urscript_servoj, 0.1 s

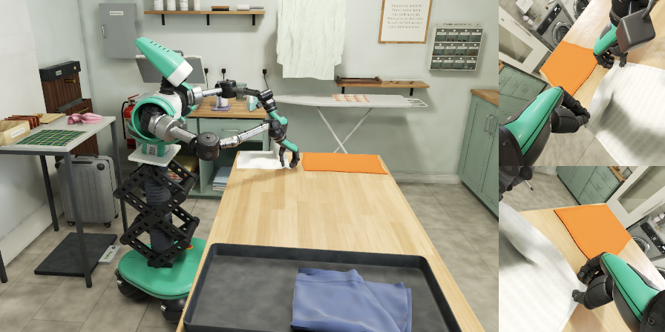R joints 80 26 -67 75 57 -70 23, 644 -73 164, -8 -4 -100, 92 37 -9, 23, tips 15 28 124, 21 69 126, 4 62 125, -13 63 121, -28 67 109. L joints 105 40 -91 92 78 -68 35, 586 103 238, -13 5 -99, -93 35 14, 0, tips 16 -46 124, 23 -50 126, 7 -47 126, -13 -47 122, -28 -49 109. Torso joints 219. Base. Camera 661 -1931 879, -10 93 -37, 99 11 0
servoj([1.3963, 0.4557, -1.1663, 1.3164, 1.0017, -1.2221, 0.4068]) # right
rq_move(195) # right
set_thumb([0.015, 0.028, 0.124]) # right
set_index([0.021, 0.069, 0.126]) # right
set_middle([0.004, 0.062, 0.125]) # right
set_ring([-0.013, 0.063, 0.121]) # right
set_little([-0.028, 0.067, 0.109]) # right
servoj([1.8257, 0.6946, -1.5825, 1.6089, 1.3674, -1.1924, 0.6061]) # left
rq_move(255) # left
set_thumb([0.016, -0.046, 0.124]) # left
set_index([0.023, -0.050, 0.126]) # left
set_middle([0.007, -0.047, 0.126]) # left
set_ring([-0.013, -0.047, 0.122]) # left
set_little([-0.028, -0.049, 0.109]) # left
set_torso([0.219])
set_base([0.000, 0.000, 0.0000])

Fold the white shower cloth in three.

servoj([1.4003, 0.4418, -1.1731, 1.2914, 1.0105, -1.2415, 0.3945]) # right
rq_move(221) # right
set_thumb([0.015, 0.032, 0.124]) # right
set_index([0.021, 0.063, 0.125]) # right
set_middle([0.004, 0.057, 0.125]) # right
set_ring([-0.013, 0.058, 0.121]) # right
set_little([-0.028, 0.061, 0.109]) # right
servoj([1.8262, 0.6928, -1.5821, 1.6064, 1.3681, -1.1932, 0.6052]) # left
set_thumb([0.019, -0.076, 0.108]) # left
set_index([0.018, -0.030, 0.117]) # left
set_middle([0.005, -0.037, 0.120]) # left
set_base([0.000, 0.000, -0.0001])
